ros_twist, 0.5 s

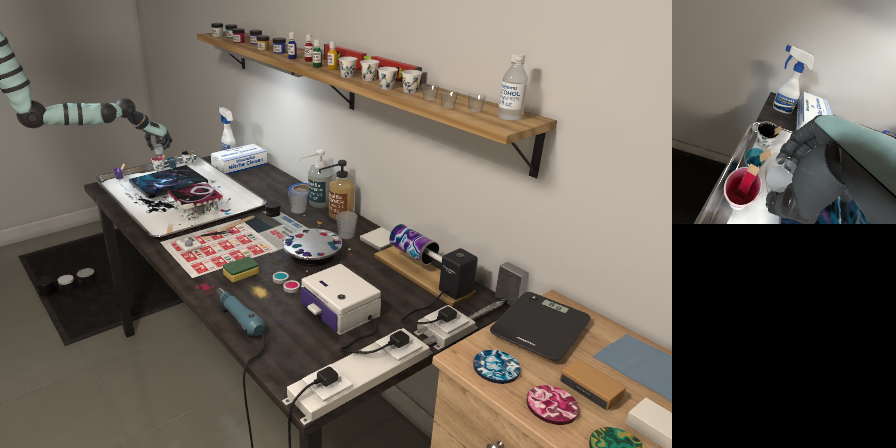R -4 526 125, -26 5 -97, 17 99 0, 33, tips 14 21 124, 23 70 125, 5 69 125, -12 43 56, -28 40 51. Base. Camera 2268 -260 959, -71 53 -46, 60 80 1

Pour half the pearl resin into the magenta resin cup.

twist: {linear: {x: -0.028, y: 0.001, z: -0.042}, angular: {x: -0.12, y: -0.68, z: 0.00}}
gripper: {position: 0.019}
thumb: {thumb_x: 0.000, thumb_y: 0.000, thumb_z: 0.000}
index: {index_x: 0.000, index_y: 0.000, index_z: 0.000}
middle: {middle_x: 0.000, middle_y: 0.000, middle_z: 0.000}
ring: {ring_x: 0.000, ring_y: 0.000, ring_z: 0.000}
little: {little_x: 0.000, little_y: 0.000, little_z: 0.000}
cmd_vel: {linear: {x: 0.000, y: 0.000}, angular: {z: 0.000}}
